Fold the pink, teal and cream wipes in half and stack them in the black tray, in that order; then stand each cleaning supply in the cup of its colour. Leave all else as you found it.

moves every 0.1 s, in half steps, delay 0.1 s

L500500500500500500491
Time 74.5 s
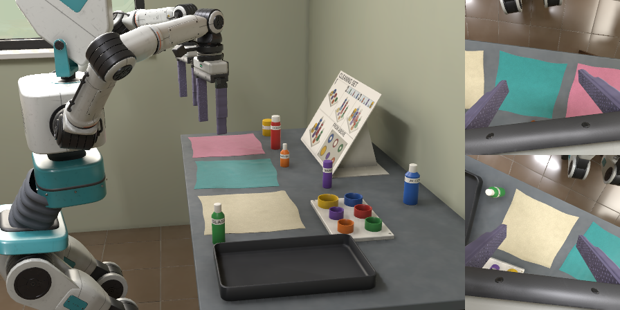C519 R485601609500600500463500593128e434546555 L464603697500600500463500593128e404548741

L498502514500494500500
L496504536502482499473
L496508563504470498500
L493510584504460500471
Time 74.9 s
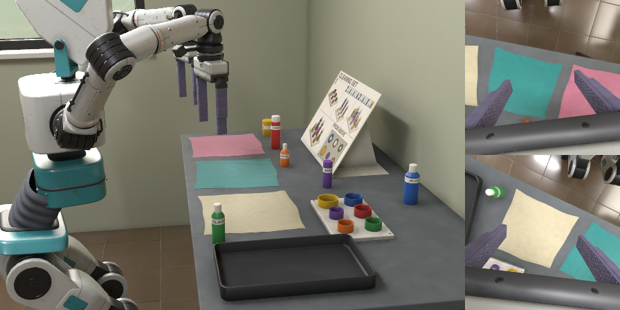C519 R485601609500600500463500593128e434546555 L464604703500600501454499589103e403548744

L493512596504454500500e465500542
L493512600504450498487e465500541
L491512601504450498500e465504538
L491514601506452499489e468506534
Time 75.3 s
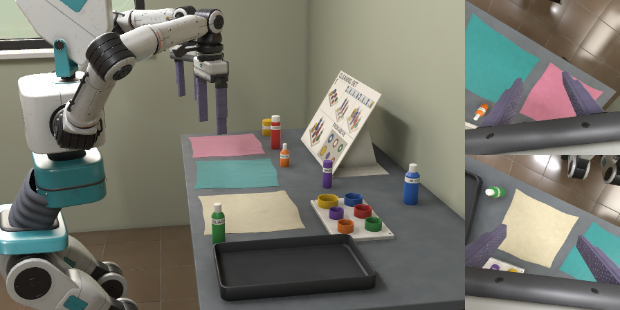C519 R485601609500600500463500593128e434546555 L462607724500600504425498566072e396548753

L491512601506452499500e471506531
L491512601505450497493
L491512601505450497500
L492512603505452497494
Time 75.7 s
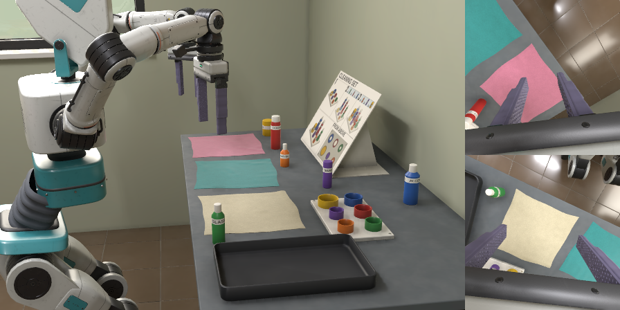C519 R485601609500600500463500593128e434546555 L460609747500600507406497533054e389550761

L492514598505454497500
L492512594507454496500e485506514
L493510580505460497500e490504507
L496506558504472498500
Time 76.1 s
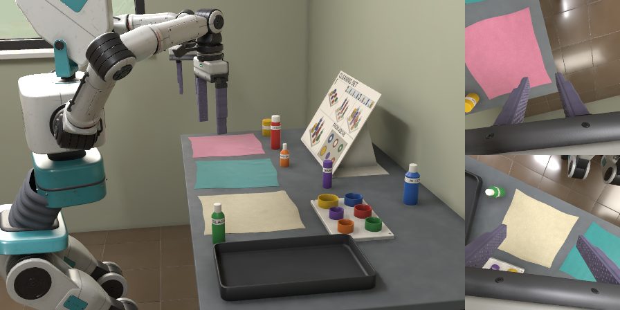C519 R485601609500600500463500593128e434546555 L459612769499599511400499498048e385553766

L498504535504484498500
L499502512502494499497
hold
hold
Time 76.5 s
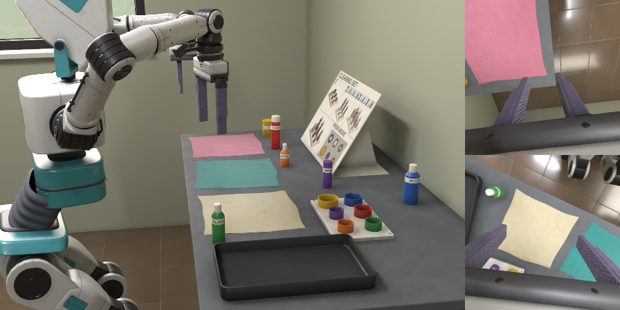C519 R485601609500600500463500593128e434546555 L458613775498599512401500487048e385554767

hold
L500498500
hold
hold
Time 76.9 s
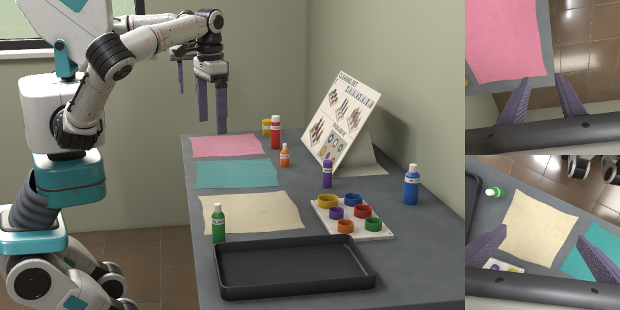C519 R485601609500600500463500593128e434546555 L458613775498599512401500488045e385554767

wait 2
R496498497500502500500
R493496495503504501500
R488496490503506501500
R484494486504508503500
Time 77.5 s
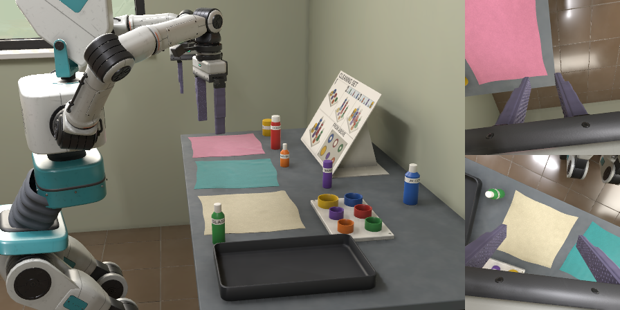C519 R484600608500600501465499594128e434546554 L458613775498599512401500488045e385554767

R478492484506510504500
R472492481508510503500
R467492479508512503500
R462492479509514504500
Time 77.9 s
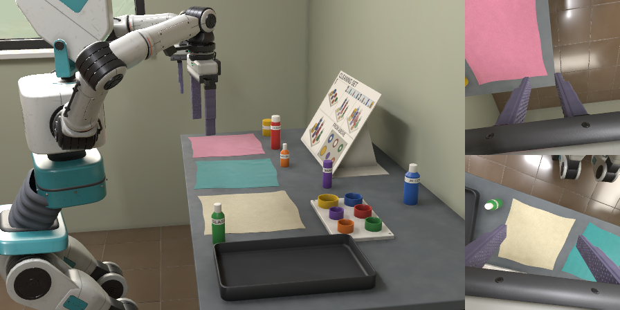C519 R478599604498600506472494596128e430549548 L458613775498599512401500488045e385554767

R458492479510514506500
R455494478511514508500
R452498480511514508500
R448500482511512508500
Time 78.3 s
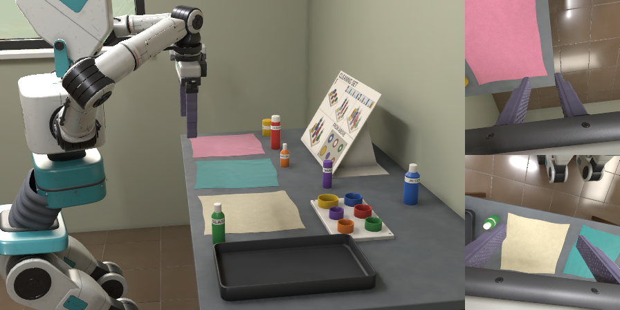C519 R469597600495599515484484597128e425557540 L458613775498599512401500488045e385554767

R445502485512510510500
R446506487512510510500
R452512489513508512500
R462520497514506515500e511572478
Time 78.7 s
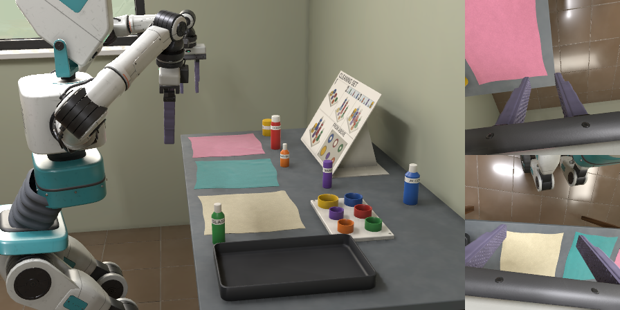C519 R457598597491596525493474596128e422570531 L458613775498599512401500488045e385554767

R480532510519506520500e521580485
R499542525523506524500e533584494
R512546537523504527500e541580506
R515544546521500528500e544572516
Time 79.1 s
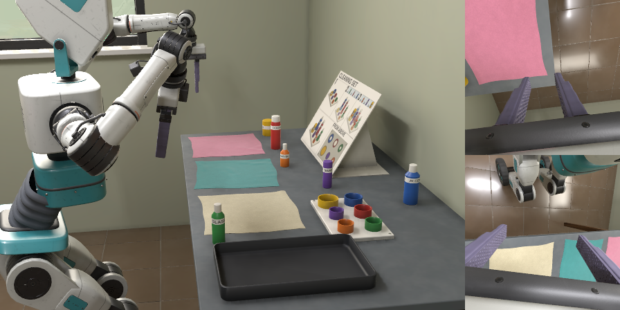C519 R454606600478588541503459591128e427589528 L458613775498599512401500488045e385554767

R511544557518496527500e555574524
R505542567515494526500e557564534
R501536576511490526500e563552544
R498532584506490526500e568544555
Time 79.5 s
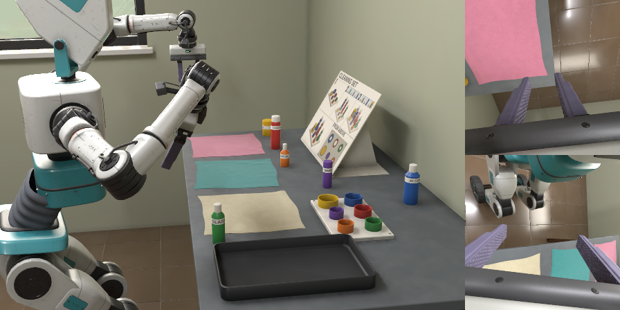C519 R456615614459576551509448585128e439604533 L458613775498599512401500488045e385554767

R503524595500498527500e572536567
R515508609494512528500e573528577
R528494621485524528500e574512588
R531486628479532529500e570494593
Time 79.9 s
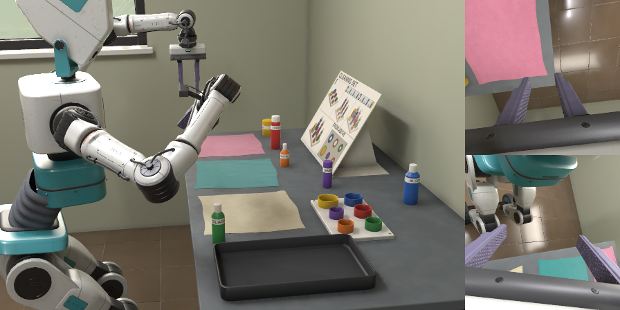C519 R458619636444566550522453586128e455613548 L458613775498599512401500488045e385554767

R526482630473536527500e562480596
R518480628469536523500e554466598
R511482627467536519500e544456594
R504486622467536515500e534452597
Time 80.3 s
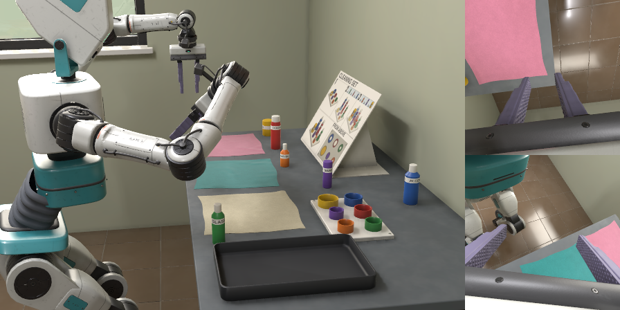C519 R463615665444567549550480584128e470609571 L458613775498599512401500488045e385554767

R500490614466538508500e524444591
R496494607468538503500e514436589
R497498600470538499500e505438585
R497498591473538496500e496436576
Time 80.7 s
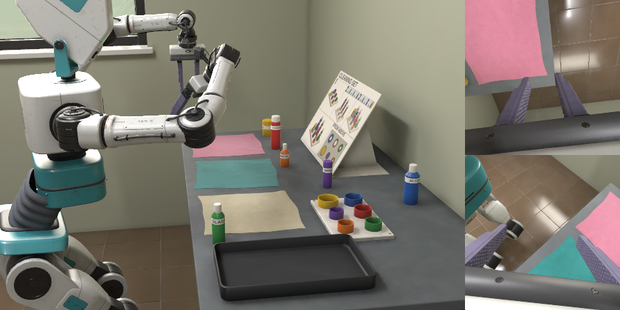C519 R462613690452576544572505570128e476596593 L458613775498599512401500488045e385554767

R498500580474538493500e489438571
R502500571477538489500e483442565
R503500563483536488500e481446559
R506500555486532487500e477450548
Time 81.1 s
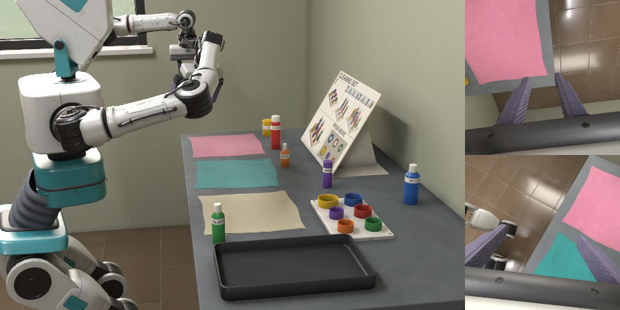C519 R462613707469587538589512545128e474582610 L458613775498599512401500488045e385554767

R508500547489530488500e477458543
R507498541492526488500e476462537
R508498534494522488500e478466531
R506498526495520489500e480472526
